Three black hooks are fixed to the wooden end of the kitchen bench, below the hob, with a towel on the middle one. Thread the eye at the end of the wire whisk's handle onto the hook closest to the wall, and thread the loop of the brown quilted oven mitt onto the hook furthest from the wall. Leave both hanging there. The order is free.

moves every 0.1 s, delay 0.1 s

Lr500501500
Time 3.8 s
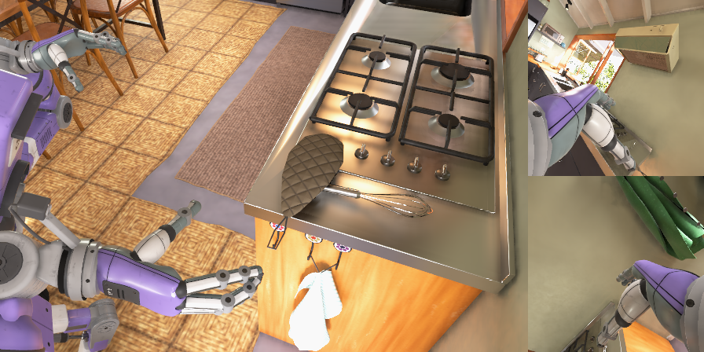C547 R489598316573517567566511426096t515488623i521606624m504606625r487607622e422623239 L418607426582526448442538428096t515512623i521394624m504394625r487393622e352669469

L508501501501500501500t500494501i500506501m500506500r500506500
L521502503504500502500t500489501i500511501m500512500r500512500
L536503505506499502500t500488501i500512501m500512500r500512500
L546504507507499503500t500487500i500512500m500512500r500512500e512488502
L551506506509499503500t500488500i500511500m500512500r500512500e527491501
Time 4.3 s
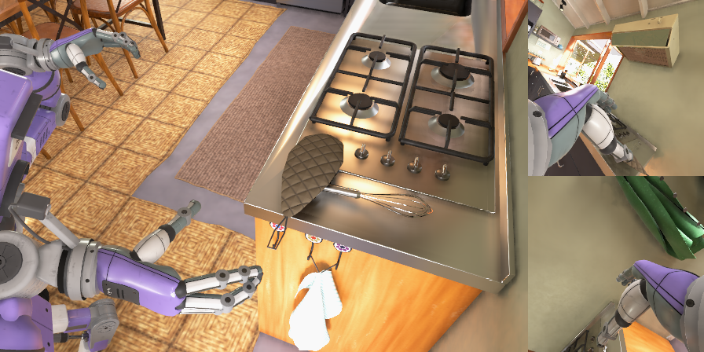C547 R489598316573517567566511426096t515488623i521606624m504606625r487607622e421622239 L429608427581531450441540430080t515500624i521406626m504406625r488406622e351667470

L553508503510498503500t500488500i500511500m500512500r500512500
L551512498510496502500t500489500i500511500m500512500r500511500
L549517491512494501500t500488500i500505500m500502500r500505500
L545522484513492501500t499500500i500501500m500501500
L543525479513490500500t500501500i500501500m500501500r500502500
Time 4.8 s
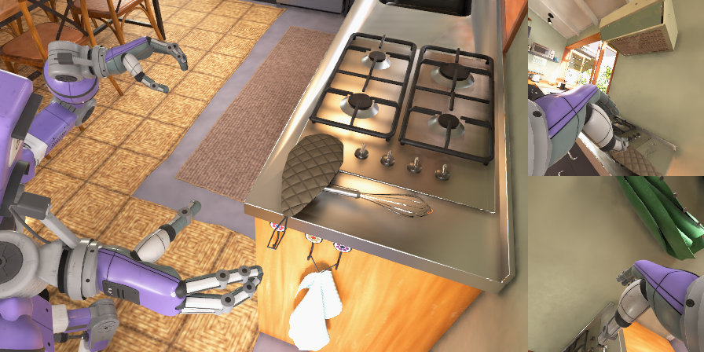C547 R489598316573517567566511425096t515488623i521606624m504606625r487607622e421622239 L456615427582545463443551435048t515483624i521421626m504420625r488420622e370664468

L539528474513488499500t501488498i500510499m500507499
L534529470513488498500t500499500i500502500m500502500
L530531466514488498500t500493499i500504499m500503499
L525533465514488498500t500506500i500496500m500499500e541508473
L523534463514488497500t500504500e539509470
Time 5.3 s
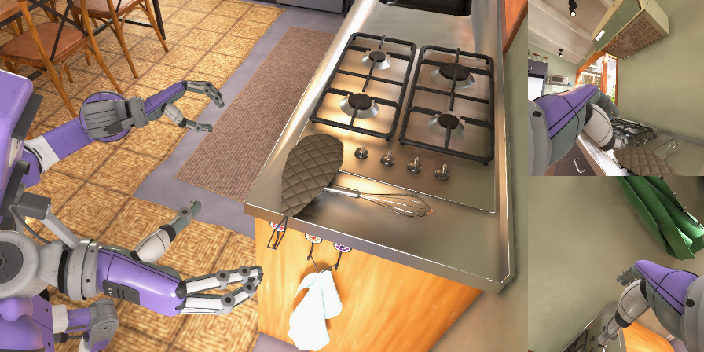C547 R489598316573517567566511425096t515488623i521606624m504606625r487607622e421622239 L476632412587549494458568440040t515479624i521426625m504423625r488422622e394668459

L522534462514488496500e537511468
L523532462515491495500e532511467
L525529462516494493500e527510468
L525524463516498492500e520508474
L523516468515504492500e511504484
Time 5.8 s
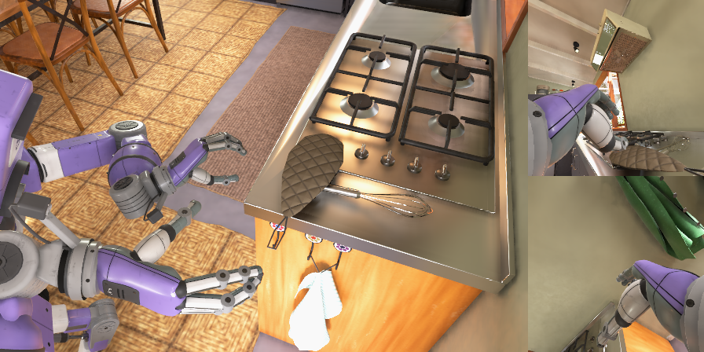C547 R489598316573517567566511425096t515488623i521606624m504606625r487607622e421622239 L489649392590537521475586456046t515483624i521423625m504423625r488422622e413673441

L522517479515507494500e502503496
L522526490516508497500e495504505
L518531500514507500500e490506511
L513531507511506503500e489504512
L507522508507503503500e492501510
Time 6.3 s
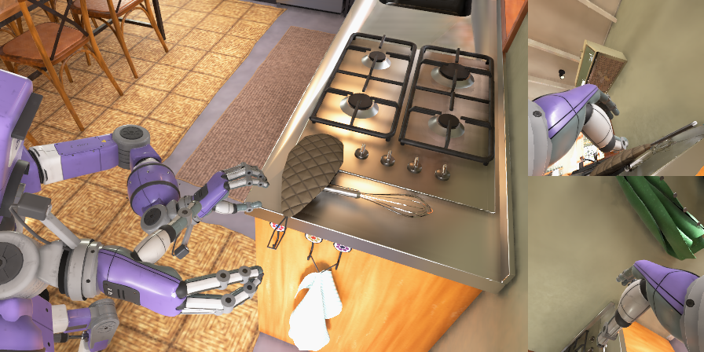C547 R489599316573517567566511426096t515488623i521606624m504606625r487607622e421622239 L500661385595525519478596484046t515483624i521423625m504423625r488422622e414676439

L503509504e496500505
hold
hold
L501501501
L507504502t500498500i500501500r500502500
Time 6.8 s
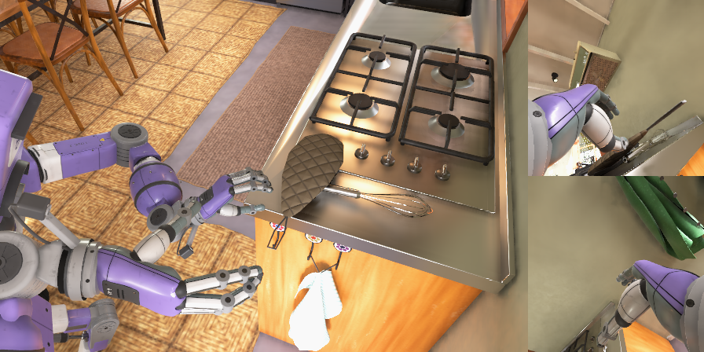C547 R489598316573517567566511426096t515488623i521606624m504606625r487607622e421622239 L501665386595526519476596489046t515483624i521423625m504423625r488422622e412676441

L515507503t500491499i500504500m500502500
L522510504t500498500i500501500m500500501
L525512505t500492499i500505500m500503500e506501492
L523510504t500503501i500499500m500501500
L519506503t500503501
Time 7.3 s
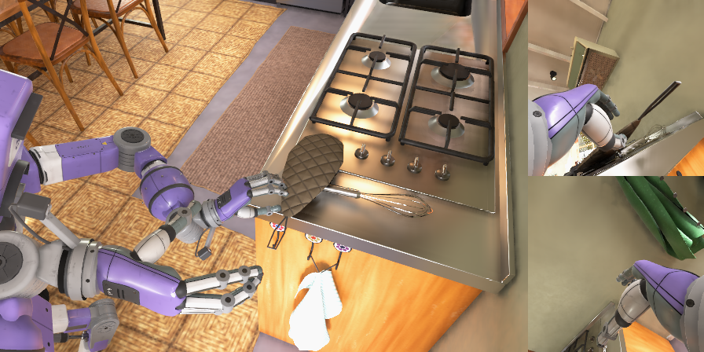C547 R489598316573517567566511426096t515488623i521606624m504606625r487607622e421622239 L511670389595526519476596489037t515477624i521427625m504424625r488424622e414677438

L514505502i500498500
L509503502
L505502502
hold
hold
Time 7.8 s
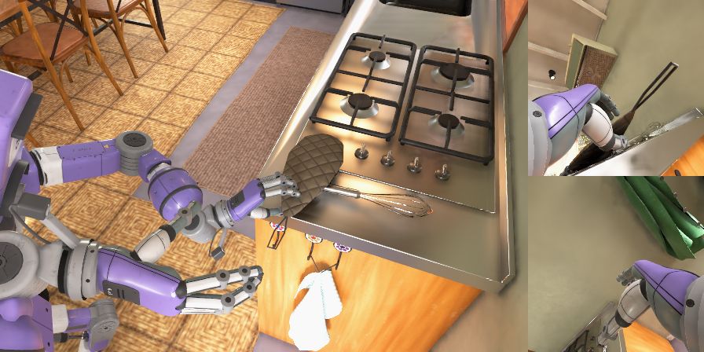C547 R489598316573517567566511426096t515488623i521606624m504606625r487607622e421622239 L517672390595526519475596489041t515481625i521425625m504425625r488424622e416678435

hold
Lt500494500i500504500m500505500r500505500
hold
Lt500494500i500504500r500505500
Lt500495500i500504500m500505500r500505500
Lt500495500i500504500m500505500r500505500
Lt500495500i500504500r500505500
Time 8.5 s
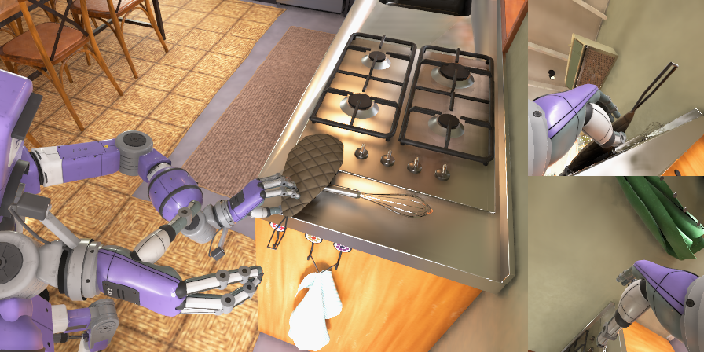C547 R489598316573517567566511426096t515488623i521606624m504606625r487607622e421622239 L517672390595526519475596489028t515473625i521430625m504431625r488431622e416678435

Lt500495500i500504500m500505500r500505500
Lt500496500i500504500m500505500r500505500
Lt500495500i500504500m500505500r500505500
Lt500497500i500504500m500505500r500505500
Lt500500499i500504500m500499500r500505500
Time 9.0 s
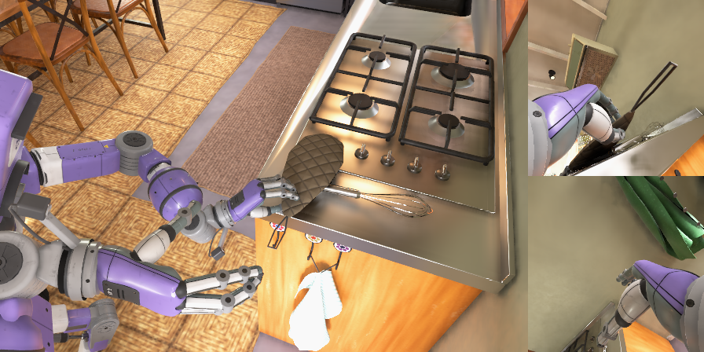C547 R489598316573517567566511426096t515488623i521606624m504606625r487607622e421622239 L517672390595526519475596489016t515468625i521437625m504438626r488439622e416678435

Li500504500m500499499r500506500
Lt500499499i500505500r500501500
Li500499500m500501500r500501499
Lt501484496i500505498m500504499r500502499
L500500499t503471489i499512494m500508497r500504498
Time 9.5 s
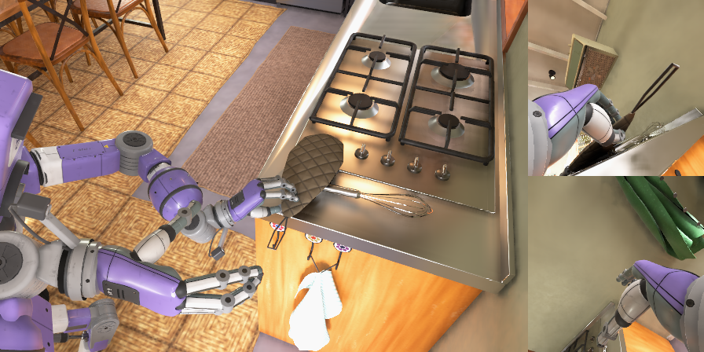C547 R489598316573517567566511426096t515488623i521606624m504606625r487607622e421622239 L517672390595526519476596489016t515470625i521440625m504438625r487442622e416678435

Lt504465484i499519492m500510496r501505498
Lr501507497
hold
Lt504470486
hold
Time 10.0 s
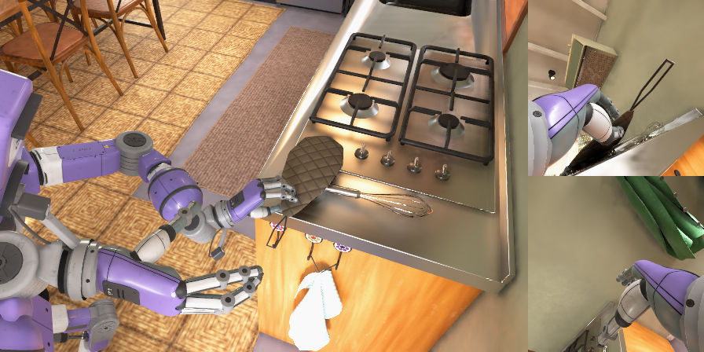C547 R489598316573517567566511426096t515488623i521606624m504606625r487607622e421622239 L517672389595526519476596489007t515464623i521442624m504441624r487442621e416678435

Lt504472487
hold
L500493500
L500480498501499499500e503489501
L496469491500501499500e505484500
L490464479497504499500e505484499
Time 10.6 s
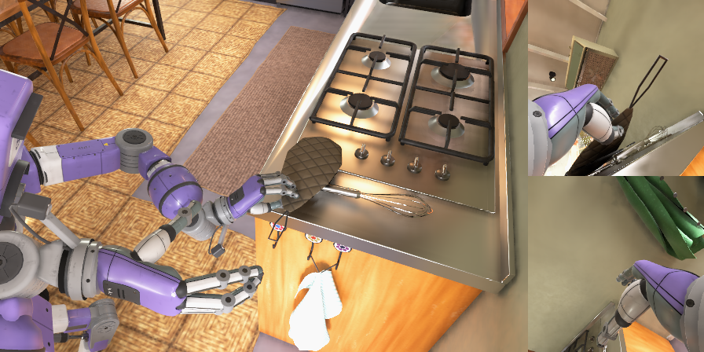C547 R489598316573517567566511426096t515488623i521606624m504606625r487607622e421623239 L517666389595525519476597490006t516463623i521441625m504442624r487444621e416676435

L485466471495508500500t502473487i499520491e505486498
L482470465494511501500e505489497
L480474462494512501500t501475488m501507496e505491496
L480476462494513501500e505491495
L480476461493513501500e506492493
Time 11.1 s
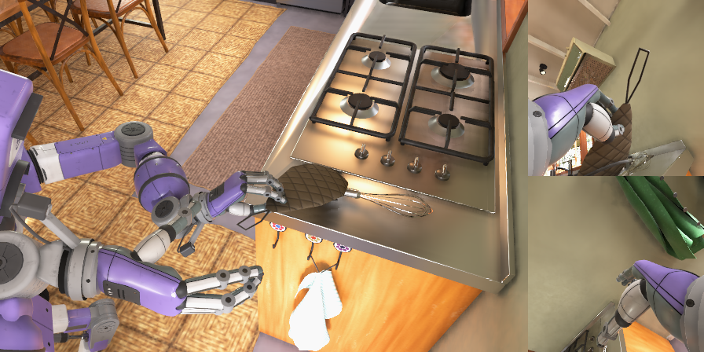C547 R489598316573517567566511426096t515488623i521606624m504606625r487607622e421623239 L508650370596527499473595484005t518461622i524441625m504442624r488445620e419669434

L479476460492514501500e507492490
L480480459492514502500t499475488i496521490e508494487
L480483458491513504500e510495483
L483490458490512506500e511498479
L487499461489509508500t499476489i501523490r500501500e511503475
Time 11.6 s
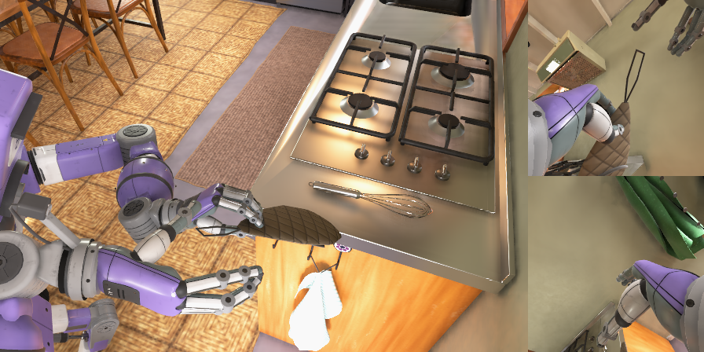C547 R489599316573517567566511426096t515488623i521606624m504606625r487607622e421622239 L496639347591530471463590477005t517461622i518440625m504443623r488447620e423665428

L492510467489506511500e510508474
L497518474489503513500e508511474
L502526480490500514500e506509478
L506531486491497515500t498477490i504524489m501505498e505499484
L508536491491496515500e504493488
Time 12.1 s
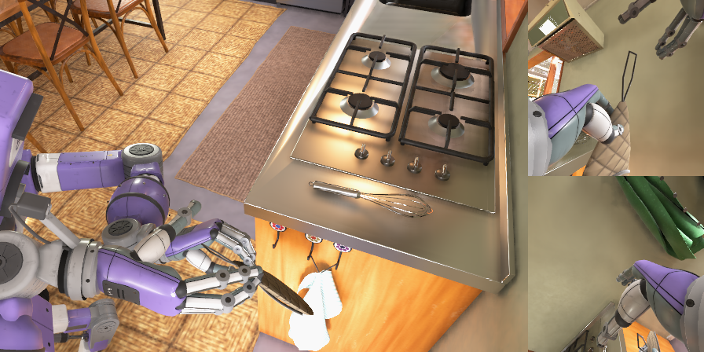C547 R489598316573517567566511426096t515488623i521606624m504606625r487607622e421623239 L494648331580542458442572463004t517461622i516439625m504443623r488448620e428669414

L509537495491495515500e503492492
L509538498491495515500t498476489i498522490r501503499e503492493
L508539501491495514500t499474488i497519491r501505498e502494496
L508541505490494513500e501497498
L507541509489494512500e499508499
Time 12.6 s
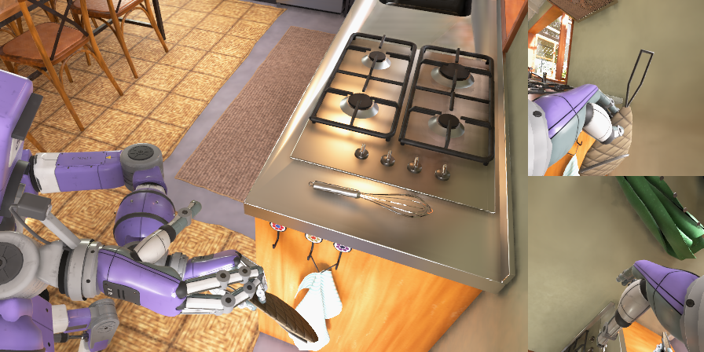C547 R489598316573517567566511426096t515488623i521606624m504606625r487607622e422623239 L498670329570555456430546446006t515463623i523442625m505442624r488445621e430666410

L506543512488493512500e496521503
L505544515487493511500e493528505
L504543519487493510500e490532508
L503544522487493509500r501506497e486536510
L502544524486492508500e484535511
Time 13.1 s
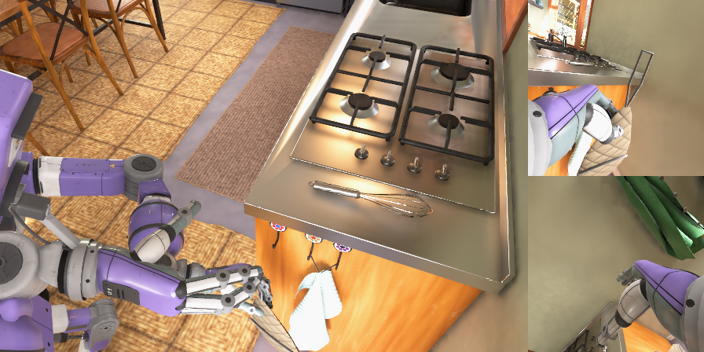C547 R489598316573517567566511426096t515488623i521606624m504606625r487607622e421622239 L501694337564558451431516429006t515463623i521442625m505442624r488445621e427677412

L502544526486492507500e483531513
L501543528486492506500e482528515
L500543529486491506500e480526515
L499543530485491506500e478524514
L499544531485491506500e477523514
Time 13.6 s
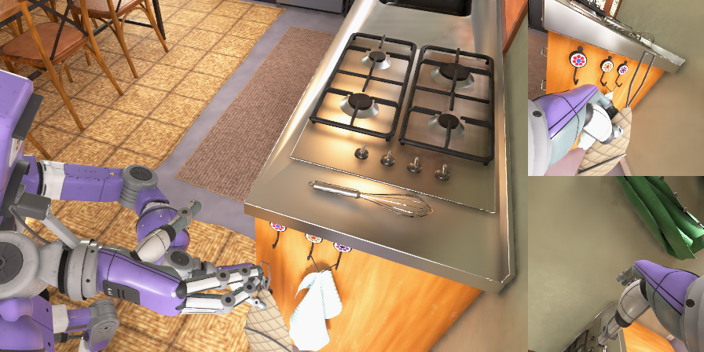C547 R489598316573517567566511426096t515488623i521606624m504606625r487607622e421623239 L502717352565553446443487419006t515463623i521442625m505443624r488445620e417694419

L500543531485491505500e474527510
L500541529486492504500e473528505
L499539528487492505500e476523504
L499532523489493504500e480520500
L500527519491494503500t501474488m500505498e481520495
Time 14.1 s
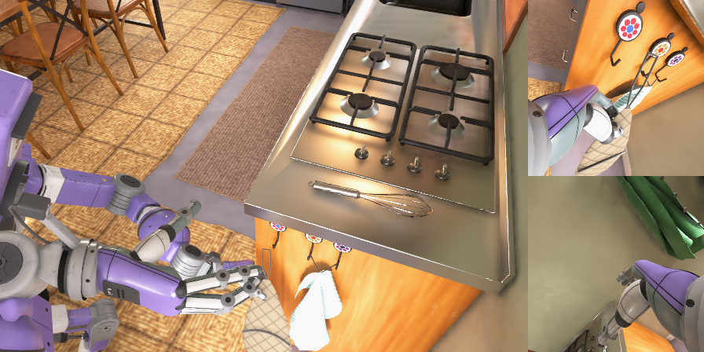C547 R489598316573517567566511426096t515488623i521606624m504606625r487607622e421622239 L502739367569544443458460418006t515463623i521442625m505443624r488445620e404707424

L500519513494496502500e484517493
L500511508496498501500e489511494
Le495505497
hold
hold
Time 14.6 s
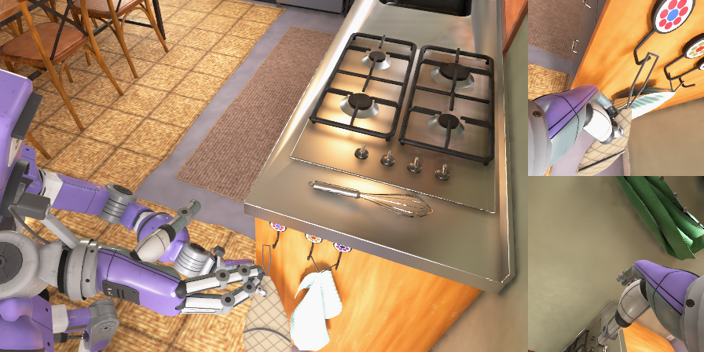C547 R489598316573517567566511426096t515488623i521606624m504606625r487607622e421622239 L502747373571541443463453420006t515463623i521442625m505443624r488445620e397714422

hold
L501499502503499503500r500507497
L502498505506498506500
L504498508507498506500
L505498510506499505500
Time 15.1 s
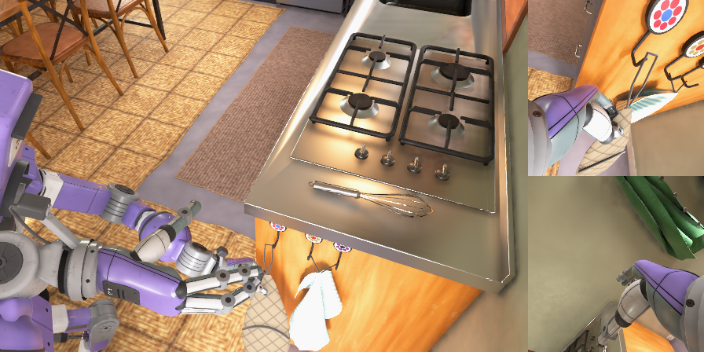C547 R489598316573517567566511426096t515488623i521606624m504606625r487607622e421622239 L502746374570548447467456417006t515463623i521442625m505443624r487446620e399713421

L504499511m499504498r501507496
L504499510501500502500
L504499510500500501500
L504500509
L503500508
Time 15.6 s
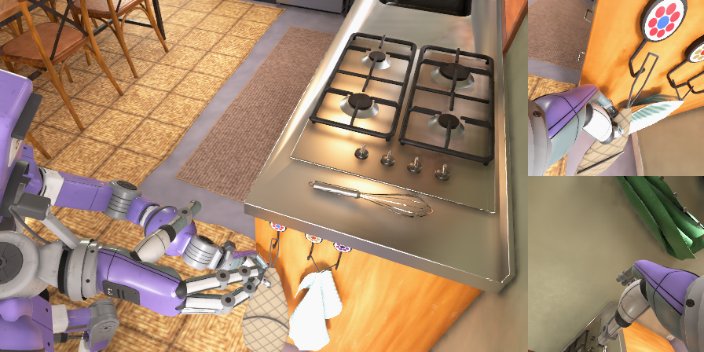C547 R489598316573517567566511426096t515488623i521606624m504606625r487607622e421622239 L505746380568554450470458414006t515463623i521442625m504443623r487447619e402710422

L502500506m501503499
L501503504
L501506502
L500508501e500500500
L500510500
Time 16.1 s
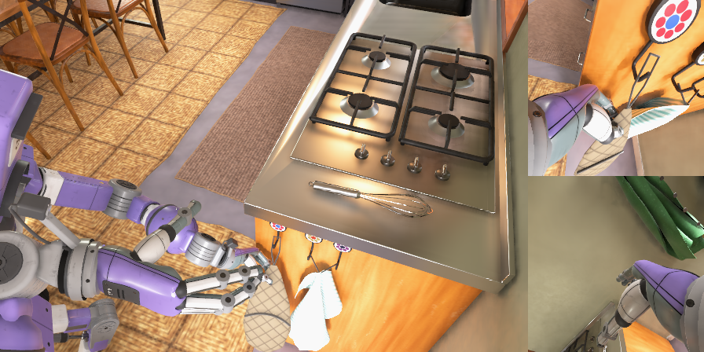C547 R489598316573517567566511426096t515488623i521606624m504606625r487607622e421622239 L506748382568554450470458415006t515463623i521442625m505443623r487446619e401710423

L500511501
L500512500501500500500
L499512501
L499510500501500500500
L500509501501500499500
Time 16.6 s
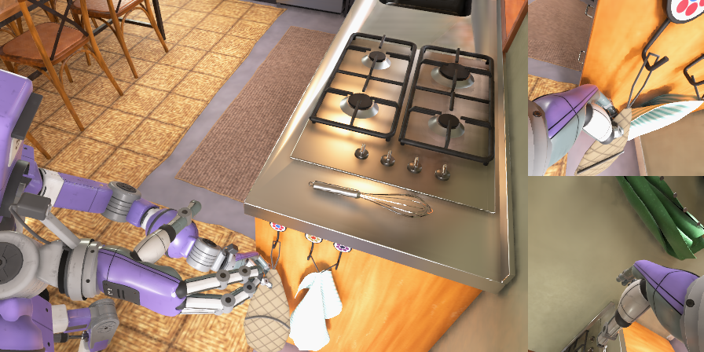C547 R489598316573517567566511426096t515488623i521606624m504606625r487607622e421622239 L505754383568554450470459414006t515463623i521442625m505443623r487446619e401712421

L500507501501500499500
hold
L499503499
L500503499500500501500
hold
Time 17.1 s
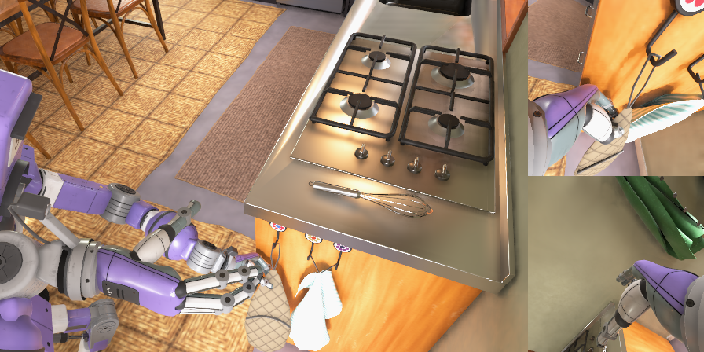C547 R489598316573517567566511426096t515488623i521606624m504606625r487607622e421622239 L506756383569554451469461413006t516463623i521442625m505443623r487447619e400712420

L500500500500500500500t501474489m500502500
hold
hold
hold
Lt500478491i499516493
L499502499t500490497i499507498m500501500r501502499
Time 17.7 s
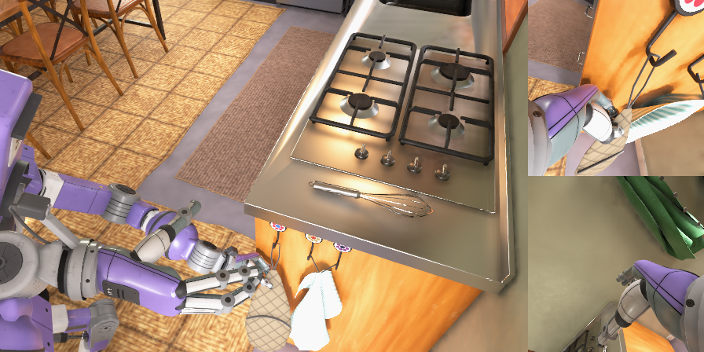C547 R489598316573517567566511426096t515488623i521606624m504606625r487607622e421622239 L506756383569554451469461413006t515464624i521443625m505443624r487447619e400712420

L498503499500500501500t500501500i500499500m500499500r500499500
hold
L499503499t499501500i500498500m500498500r499498500
Lt499501500i500498500m500497500r500498500
Lt499504499i500496499m500495500r500494500
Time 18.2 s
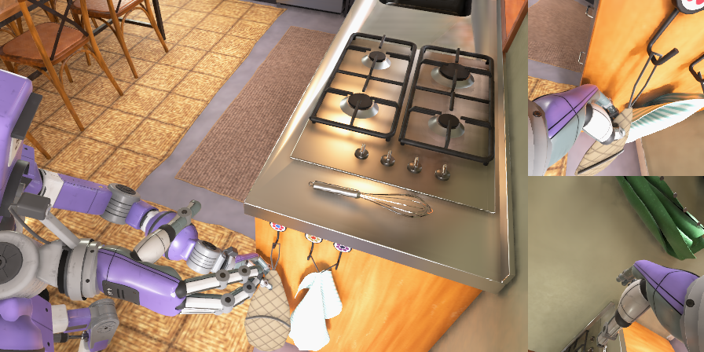C547 R489598316573517567566511426096t515488623i521606624m504606625r487607622e421622239 L505756383568555451470461413012t516467624i522440625m505441624r487445619e400713420

Lt499512500i500489500m500488501r499486501
Lt499512500i499488500r500487502
Lt499508501r500489502
Li500497500r501495501
Li500501500m499499500
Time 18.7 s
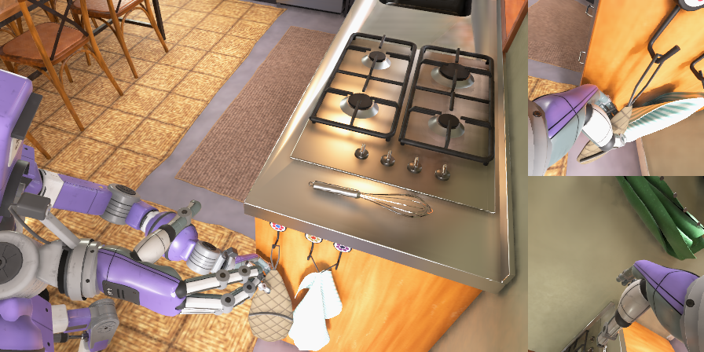C547 R489598316573517567566511426096t515488623i521606624m504606625r487607622e421622239 L505757383568555451470461413036t515478624i521427625m505428625r487429621e400713420

Lt500499500
Lm499499501
L498500501m500500501
L495500501
L492500502m500501500
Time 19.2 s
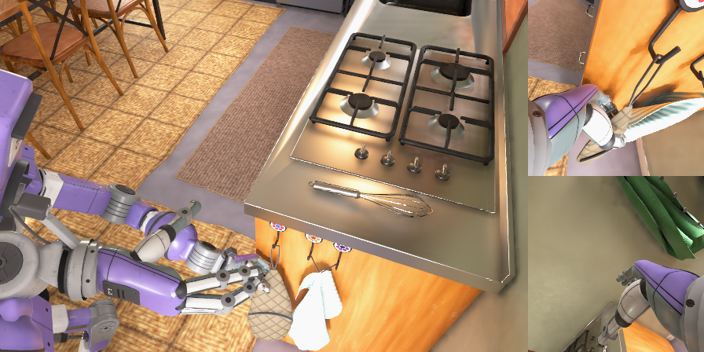C547 R489598316573517567566511426096t515488623i521606624m504606625r487607622e421622239 L505757383568555451470461413036t515478624i521428625m504427626r488428622e400713420

L481500506
L468500511
L462500513e469505526
L461500514e469502526
L461497513500501498500e466501525
